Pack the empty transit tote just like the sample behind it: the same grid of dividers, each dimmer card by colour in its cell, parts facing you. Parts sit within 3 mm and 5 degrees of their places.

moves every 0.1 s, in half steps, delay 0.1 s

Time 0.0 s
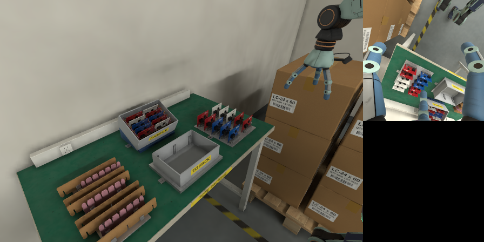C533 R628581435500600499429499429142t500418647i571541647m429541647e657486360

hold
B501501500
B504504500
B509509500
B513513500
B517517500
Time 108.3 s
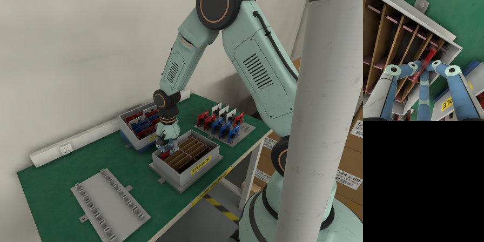C533 R487640409498600501431498572007t500488646i509506645m492507645e526505377

Rm494502501
Rt500498501i503501501
Ri502501501m497501501
Rt500499501
hold
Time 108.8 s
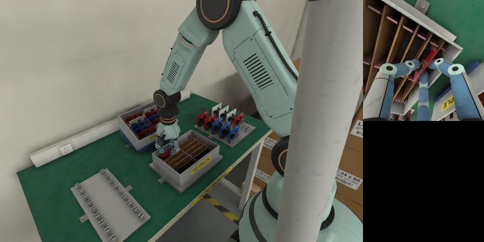C533 R487640408498600501431498572018t500483646i515508647m485509647e526505377

Rt500498501
Ri501501500
R500498500t500498501
R500484500
R502466501i501501500
R508450507t500501500m501500500
R516448516i499500500
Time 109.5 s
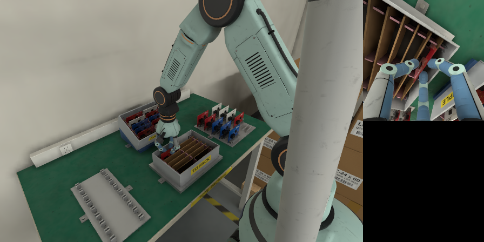C533 R487636409498600501431498572021t500481647i516509647m484509647e528503375

R537464537i499500500
R559488558
R573498570
R575500574501502498500
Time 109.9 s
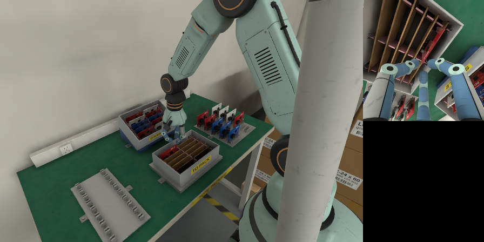C533 R495628416498600501431498572019t500483647i515509647m485509647e535499375

R577500575
R577502575501500498500
R577502575
R575502574
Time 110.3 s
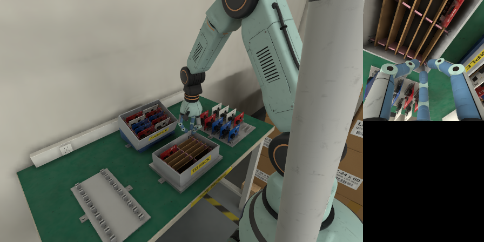C533 R512628433498600500431498573019t500483647i515509647m485509647e541500382

R577500575
R576500572
R577500575502500497500
R575502574
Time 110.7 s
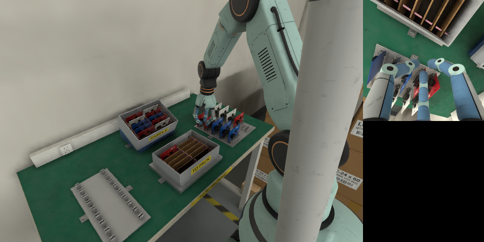C533 R529628449498600500431498573019t500483647i515509647m485509647e547503391

R577502575
R578500573501502498500
R576500572
R575502574501500498500
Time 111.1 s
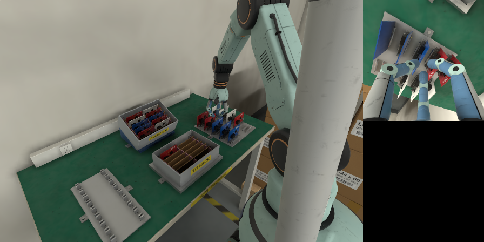C533 R546629465499600500432499573019t500483647i515509647m485509647e554509400

R575502574
R575500571
R562500557501500498500
R544502540
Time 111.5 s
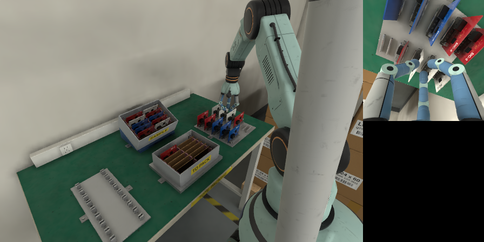C533 R562629482499600500431499573019t500483647i515509647m485509647e562517409

R521500523
R505500507
R500500500
hold
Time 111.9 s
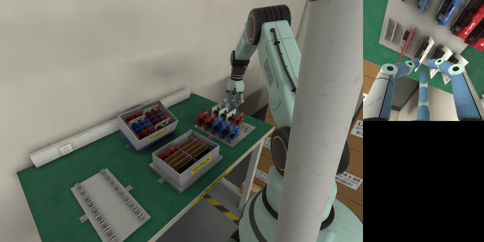C533 R568629487500600500431499573019t500483647i515509647m485509647e565521413

R500502500
R498514499
R495528497498500499500
R495534497
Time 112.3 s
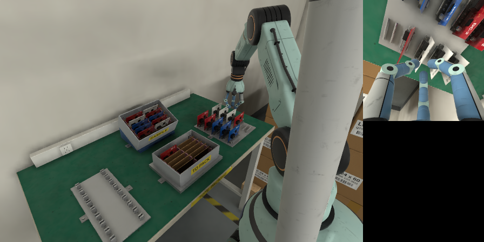C533 R568630487500600501431499573019t500483647i515509647m485509647e565522413

R497534501
R500530500
R500524500t500506500i496497500m505497500
R500516500
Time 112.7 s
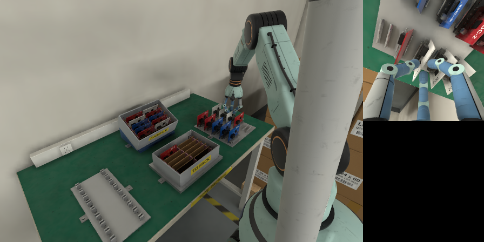C533 R568637487500600500431500573019t500483647i515509647m485509647e564525415

Rt500506500i496497500m505497500
R500502500t500506500i495497500m505497500
Rt500506500m505497500
Rt500501499i495497500m506496499
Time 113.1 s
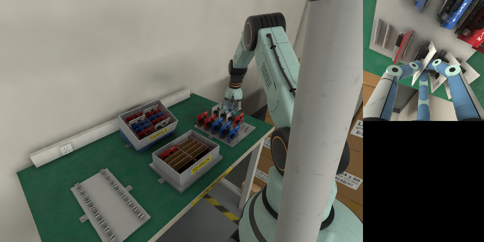C533 R568639487500600500431500573007t500490647i510506647m490506647e564526416

Rt500506496i494496496m507495495
Rt500516490i483489487m518488486
Rt500525484i474484477m526483477
Rt500527482i473483475m528482474
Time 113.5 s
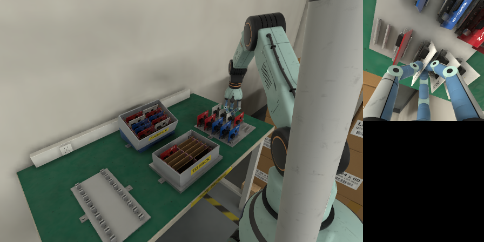C533 R568639487500600500431500573000t500491647i507504646m495504646e564527416

Rm527482475
R500498500i473483475
R500484500
R500466500
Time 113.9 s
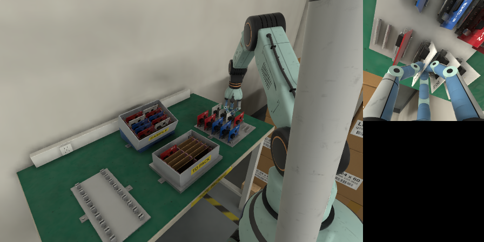C533 R568639487500600500431500573000t500493646i506504645m495505646e564526416

R500440500
R499420497
R490414490
R476418477
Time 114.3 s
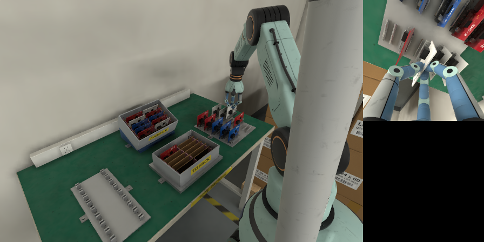C533 R568627487500600500431500573000t500493646i506504645m495505646e564520412

R453446458m526481475
R436474439
R426492431
R426498431
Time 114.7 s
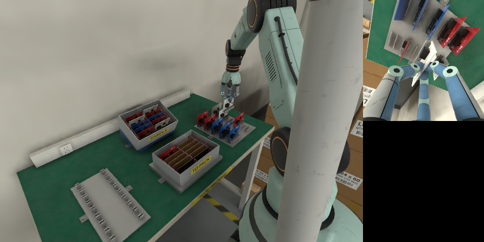C533 R558615478500600500431500573000t500493646i506504645m495504646e560510402

R426500431
R424500430
R424500430m525480475
R424500428499500502500
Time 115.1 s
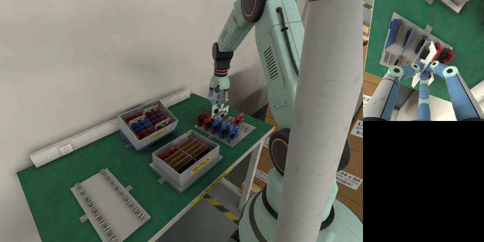C533 R542615463501600500431500573000t500493646i506504645m495504646e553503392

R427500430
R424500430
R424500430499498502500
R426500431
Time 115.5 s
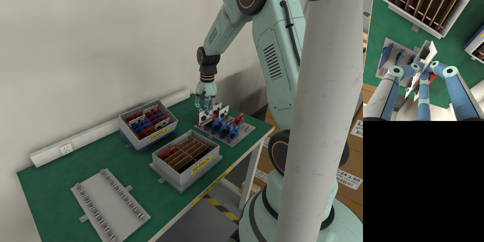C533 R525615447501600500431500573000t500493646i506504645m495504646e548498383

R426508431
R430516433
R444520448
R462520465t501525483m525479476
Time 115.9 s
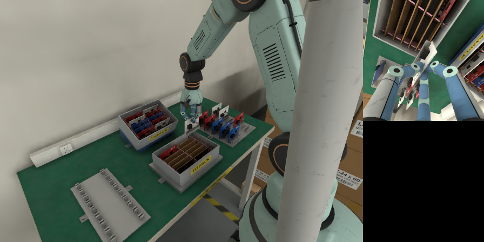C533 R509617432500600500431500572000t500493646i506504645m495504646e543496376

R481512480
hold
R500500500499500502500
hold
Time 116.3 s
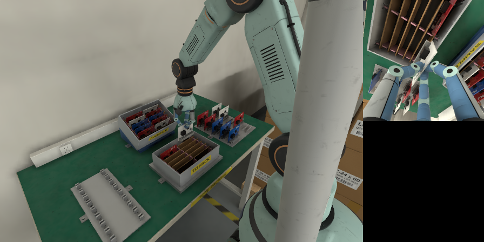C533 R504619427500600500431500572000t500493646i505504645m495504646e540497376

hold
R496510500498500499500
R494522499497498496500t501525483m524478476
R496530500t501525483
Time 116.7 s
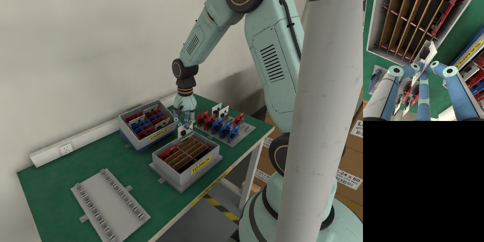C533 R504620427500600499431500572000t500493646i505504645m495504646e540497376

R498534499500500500500m528483474
R501532498
R501528498
R501530498502500501500m528482474
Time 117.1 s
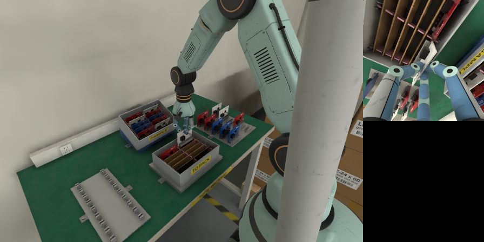C533 R503627426501600499431502572000t500493646i506504645m495505646e537501380

R501536498503500504500
R502538497504500505500
R503534499504500505500
R501524498
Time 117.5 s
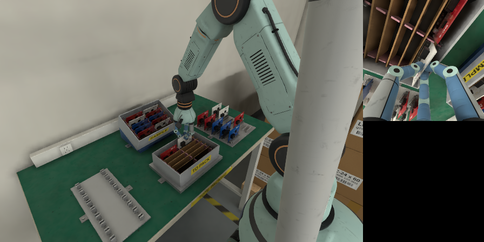C533 R503635426499600501431499572000t500493646i506504645m495505646e535503383

R500512500
R500506500
R500506500t500521487i477486481m523485480
R500506500t500508496i491494494m510494494
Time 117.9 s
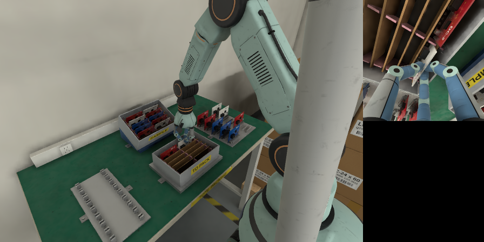C533 R503639426498600501431498572000t500493646i506504645m495505646e534505384

Rt500499500i501500500m499500500
R501502498t500497500i502501500m498501500
R502500497t500496500i504502500m496502500
Rt500492499i507504500m493503500
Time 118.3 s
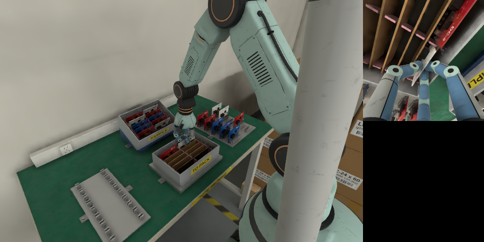C533 R504640426498600501431498572003t500490647i507506646m494506646e533505385

Ri506503501m493503501
Rt500496500i505502501m494502500
Ri504502502m495501501
R499498502m496501500
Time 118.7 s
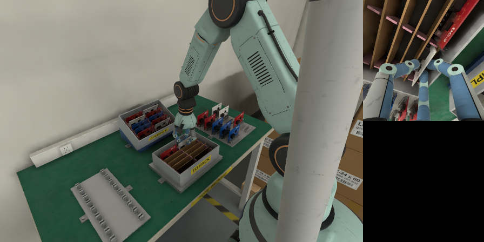C533 R504640425498600501431498572016t500482646i513508646m487508646e533505385

R499484502i503502501m497502501
R502466501
R508450507i501501500m500501500
R515446518i499500500m501500500
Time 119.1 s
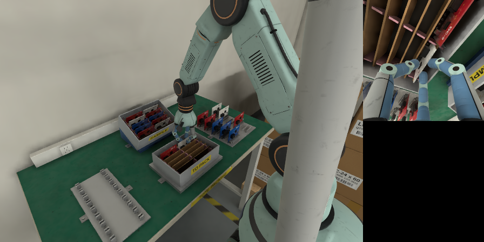C533 R504636426498600502431497572021t500482646i516509647m484509647e535503383

R531464543
R551488565
R562500578499500497500
R565502584
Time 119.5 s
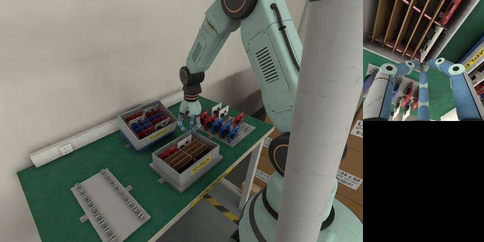C533 R511628434498600501431497572020t500482646i516509647m484509647e540501383

R567504585
R566502583500502500500
R564502582
R567502585
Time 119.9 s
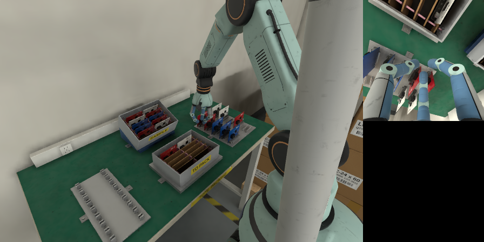C533 R525629453498600500431498572020t500482646i516509647m484509647e545506393

R567502585501500498500
R565502584
R564504582501502498500
R566502583
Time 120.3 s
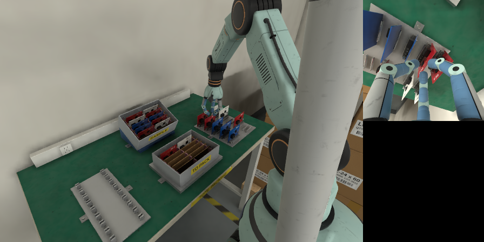C533 R540629471498600500431499572020t500482646i516509647m484509647e551513403

R566502583501500498500
R563502581
R549502564501500498500
R536502546
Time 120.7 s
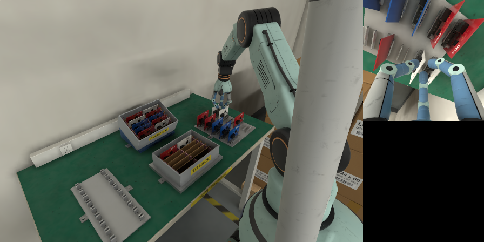C533 R554629490499600500431500573020t500482646i516509647m484509647e558524414

R520502525
hold
hold
hold
